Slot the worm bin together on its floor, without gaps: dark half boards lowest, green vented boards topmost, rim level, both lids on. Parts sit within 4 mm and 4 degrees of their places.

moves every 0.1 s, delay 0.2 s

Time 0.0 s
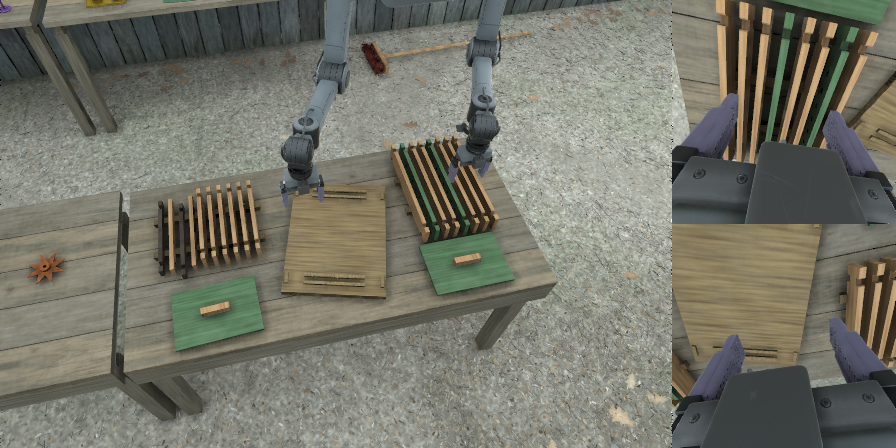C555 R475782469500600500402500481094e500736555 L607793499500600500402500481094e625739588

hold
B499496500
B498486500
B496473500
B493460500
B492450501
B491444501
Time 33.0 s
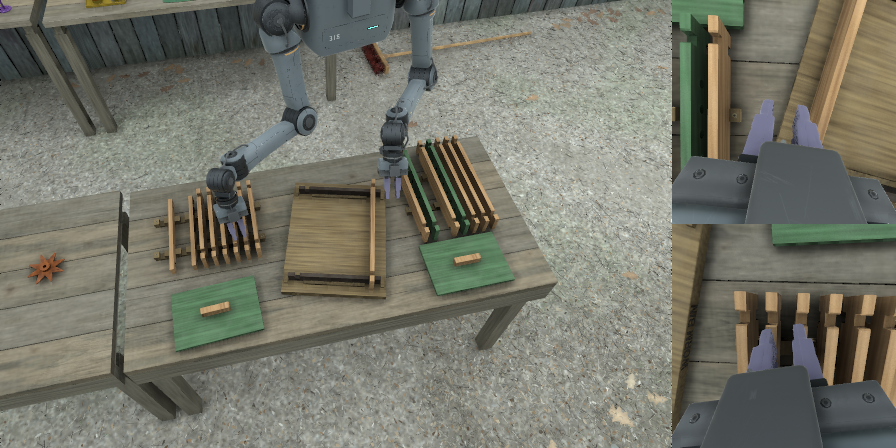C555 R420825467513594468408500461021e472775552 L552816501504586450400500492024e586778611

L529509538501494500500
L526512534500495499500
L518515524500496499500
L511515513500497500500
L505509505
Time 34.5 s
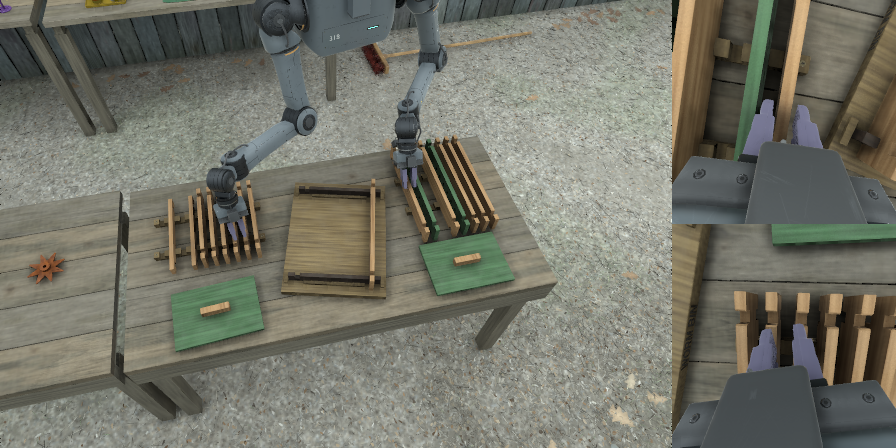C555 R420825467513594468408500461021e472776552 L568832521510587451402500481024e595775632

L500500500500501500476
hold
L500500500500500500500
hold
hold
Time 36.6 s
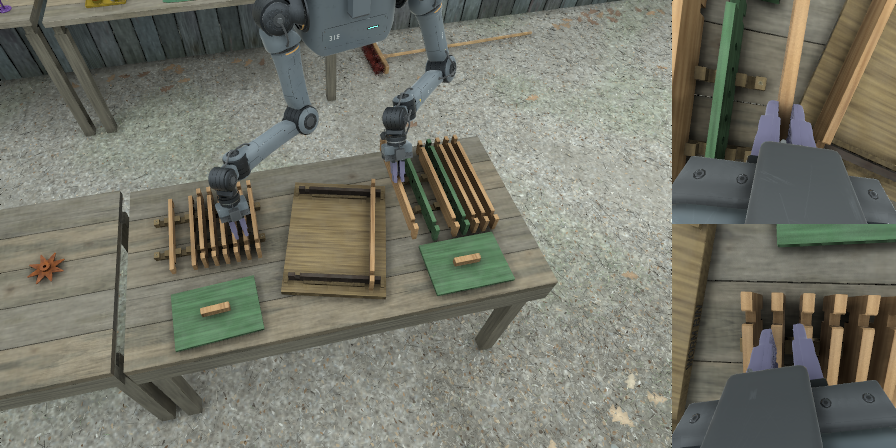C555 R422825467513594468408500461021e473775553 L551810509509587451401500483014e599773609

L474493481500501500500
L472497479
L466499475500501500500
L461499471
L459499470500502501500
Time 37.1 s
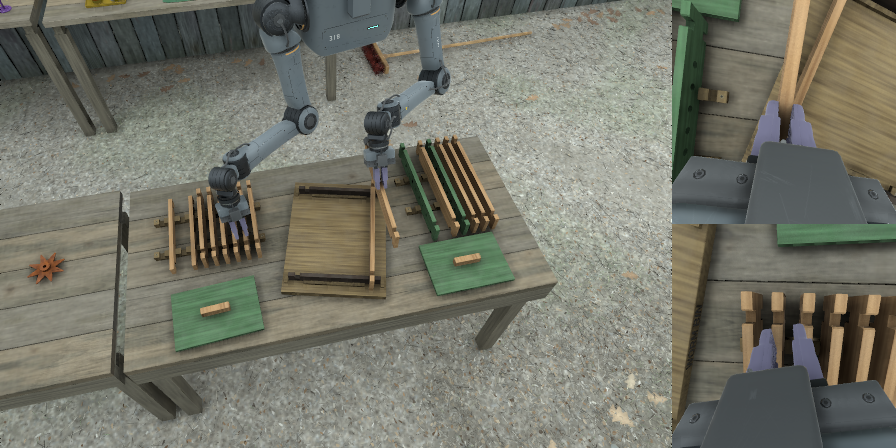C555 R422825467513594468408500461021e473775552 L535807498508587451401501484014e589772592

L461500471
L468502477
L476504482499501500500
R501500500 L481513486
L483521487500501500500e484493488
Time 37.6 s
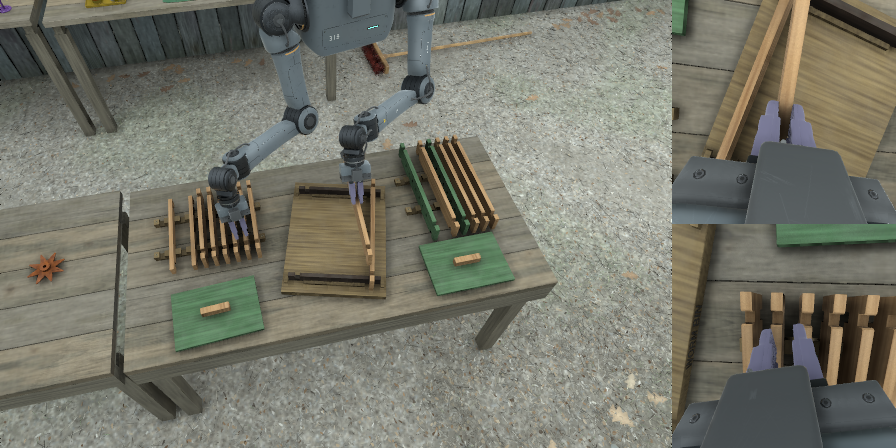C555 R422825467513594468408500461021e473775552 L515808484507587450401500486014e572768578

L485521490
L489517492
L494510496
L498503499
hold
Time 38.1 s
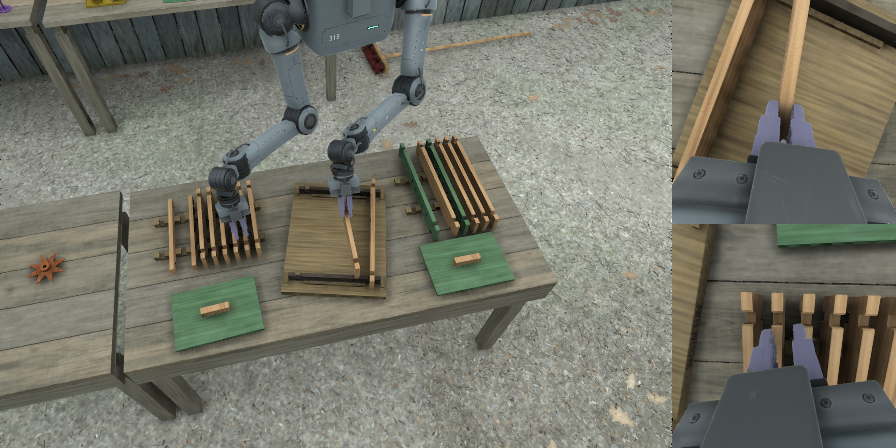C555 R422825467513594468408500461021e473775552 L508817479507587450401500487014e565765574

hold
hold
Le503499497
Le506497495
Le507496493
hold
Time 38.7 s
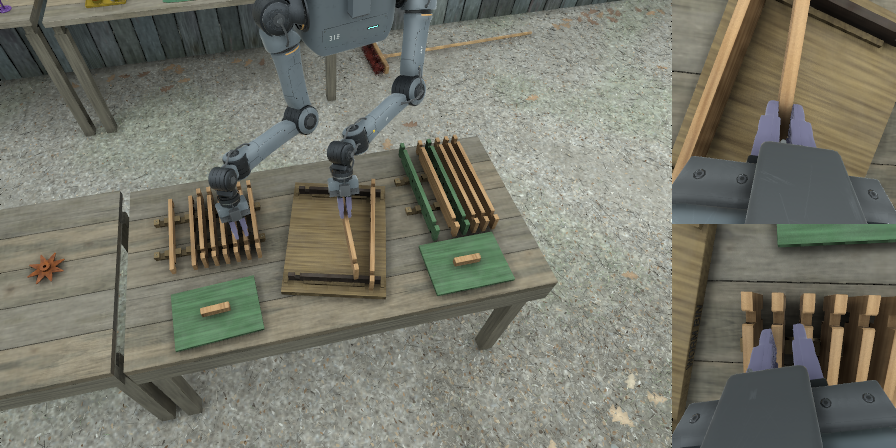C555 R422825467513594468408500461021e473775552 L508817479507587450401500487014e566764572

hold
hold
B500499497
B499494484
B498487466
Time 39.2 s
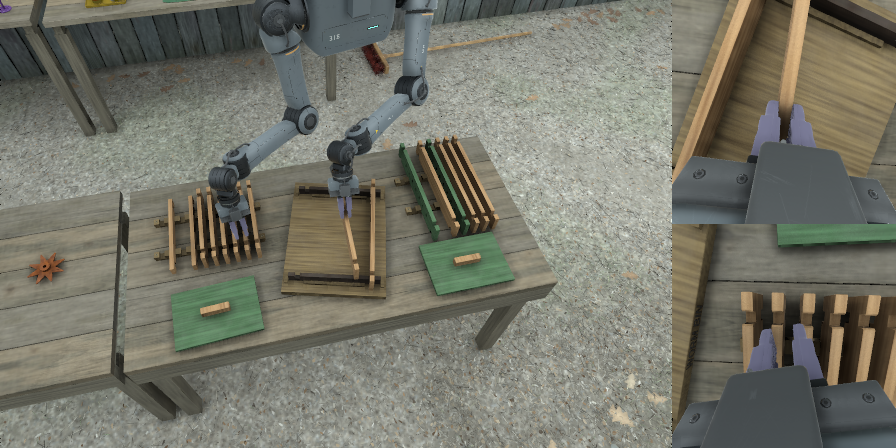C555 R422825467513594468408500461021e472776552 L508817479507587450401500487014e567764571

B497481451
B497479446
B498481449
B498486461
B499493480
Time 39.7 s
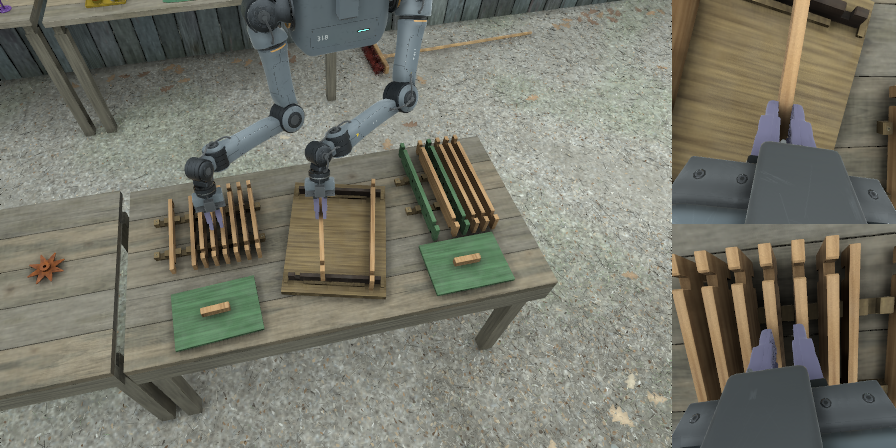C555 R393824480508594467403500476021e455776557 L480817479499587450400500503014e551764560

hold
hold
hold
hold
hold
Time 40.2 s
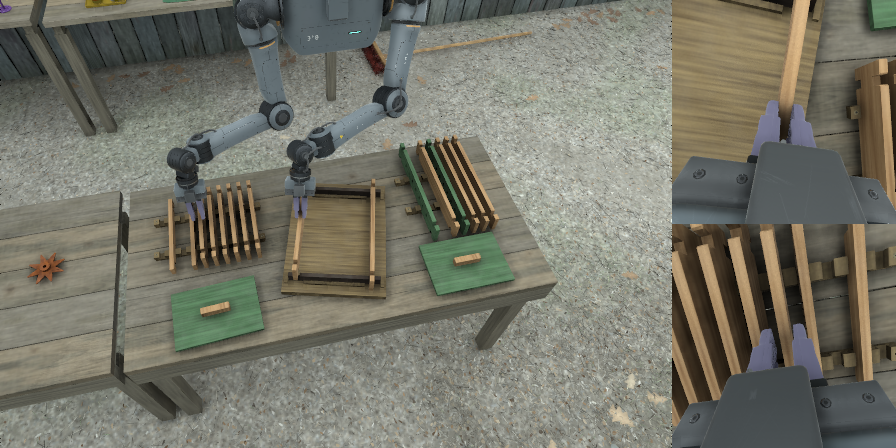C555 R385825486507594466402500481021e452776559 L472817480496587450400500508014e548764558

hold
hold
L500506500
L500513500
L500515500
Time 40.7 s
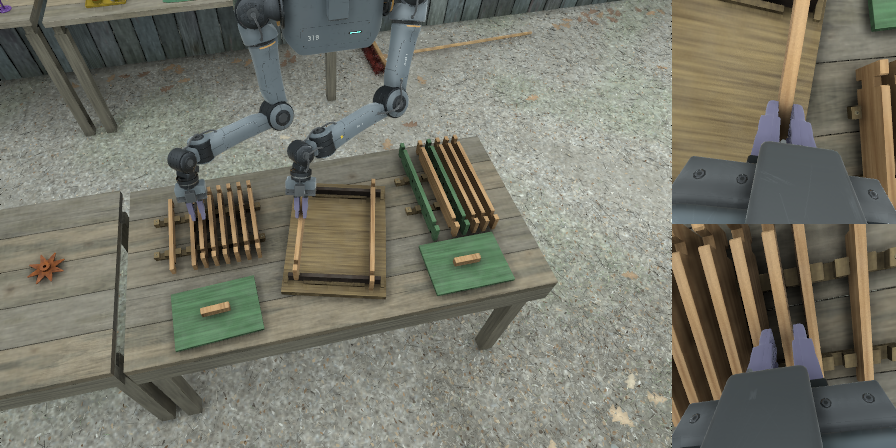C555 R384825486506594466402500481021e452776559 L471817480496587450400500508014e548764558

L500513500
L500512500
L500512500
L500512500
L500511500
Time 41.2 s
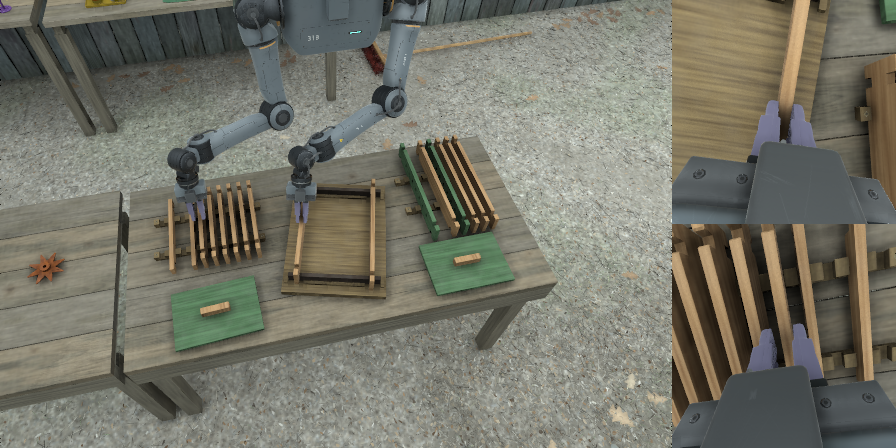C555 R384825486506594466402500481021e451776559 L471825480496587450400500508014e547764559

L500506500
hold
hold
L500502500500500500510
hold
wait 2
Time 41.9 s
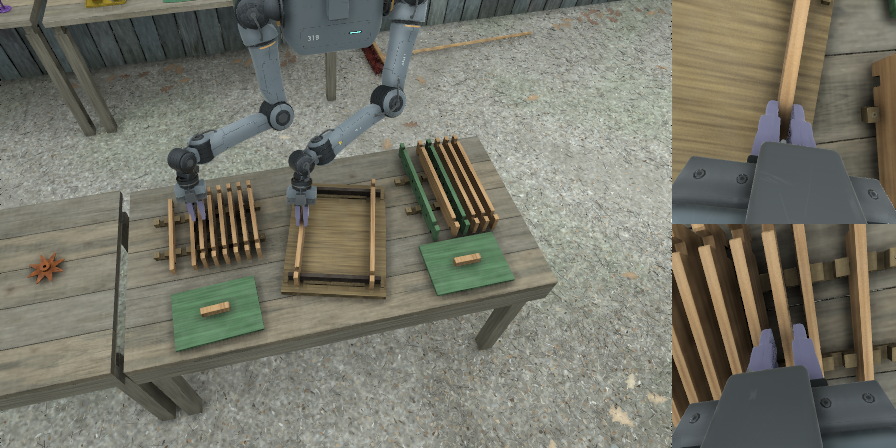C555 R384825486506594466402500481021e451776559 L471829480496586450400500508014e546764559

hold
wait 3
R500509500
R499517501
R499519501
R500517501
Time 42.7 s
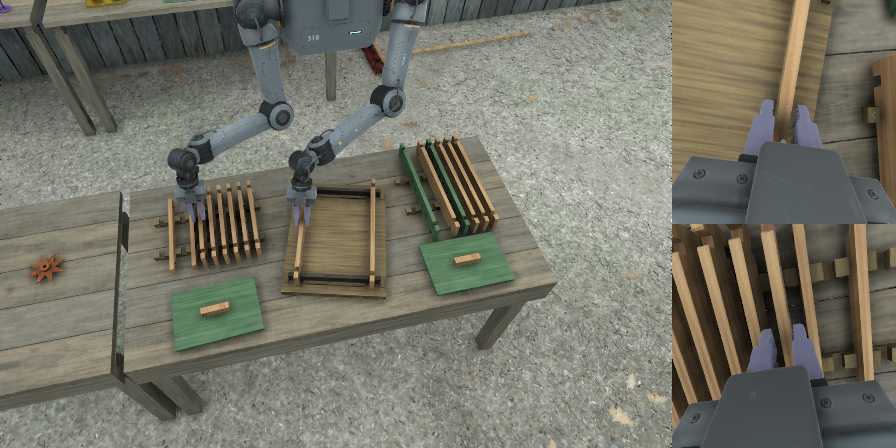C555 R384827486506594466402500481021e451776560 L471829480496586450400500508024e546764559

R500510500
hold
hold
R500500500500500500479
hold
hold
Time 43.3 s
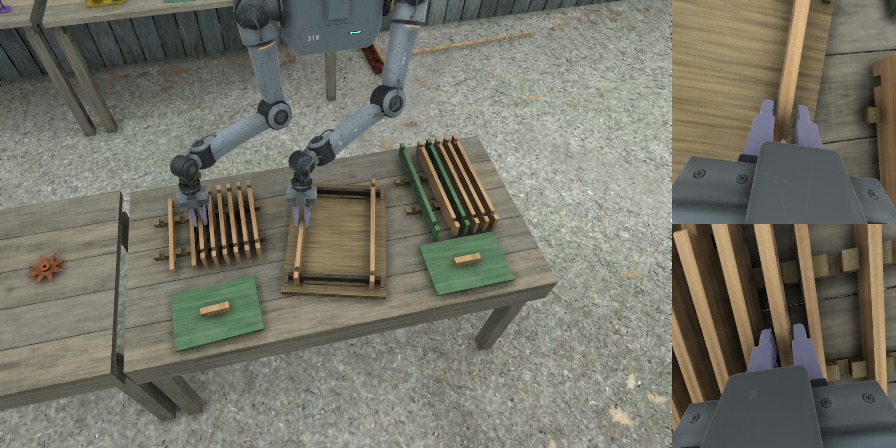C555 R384833486506594466402500481021e450776561 L471829480496586450400500508024e546764559

hold
hold
hold
R500498500 L500498500
R500489500 L500489500
R500477499 L501478500
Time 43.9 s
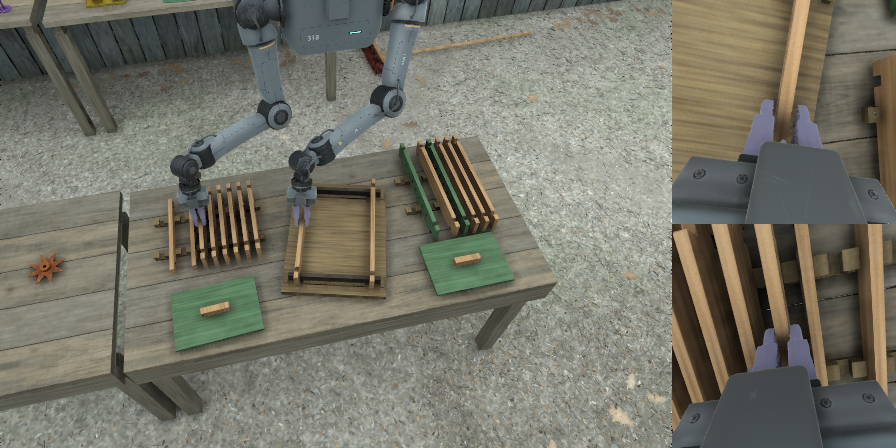C555 R384833486506594466402500481013e450776561 L471829480496586450400500508024e546764559

R502465498500499500500 L505469501
R504459498 L511466504501500500500
R510465496500497500500 L527474510503499500500
R515475493500495500500 L538484514504497500500
R512488495500496499500 L529493511503498500500
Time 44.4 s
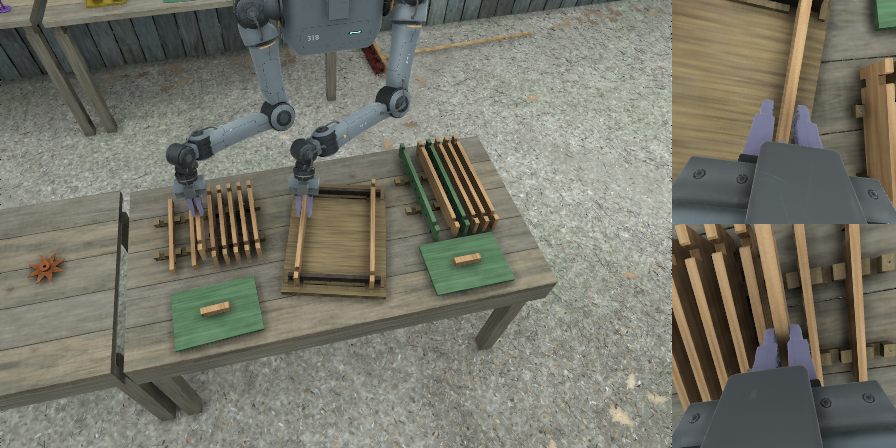C555 R386815485507594466402500479013e454774556 L477814482496587451400500507024e553767561

R504496498 Le502505509
hold
Le493502505
hold
Re499503507
